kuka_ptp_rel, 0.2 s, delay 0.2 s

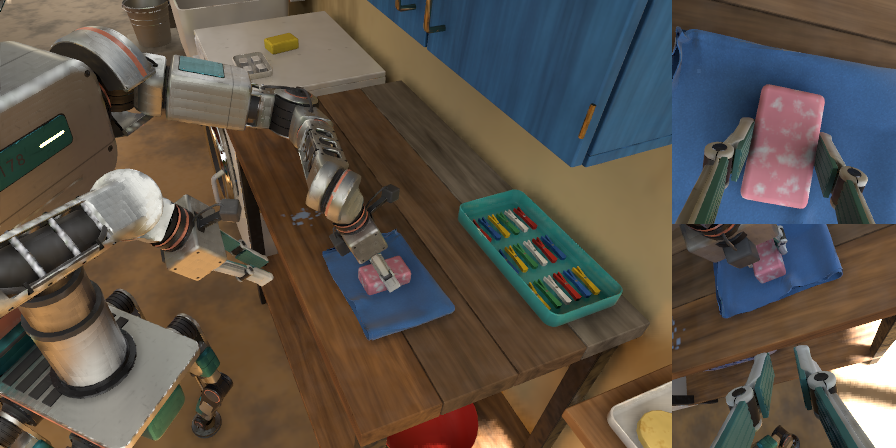R joints 117 20 -104 116 -115 55 -129, 499 77 173, 33 50 -80, 67 -72 -18, 22. L joints 74 32 -70 93 97 -131 144, 656 274 34, 29 29 -91, 71 -70 0, 54. Torso joints 258. Camera 841 -386 792, -30 67 -68, 92 40 0

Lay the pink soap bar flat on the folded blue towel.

L: PTP_REL {A1 0.01, A2 -0.01, A3 -0.03, A4 0.07, A5 0.04, A6 -0.02, A7 0.09}
L: GRIP(81.5)
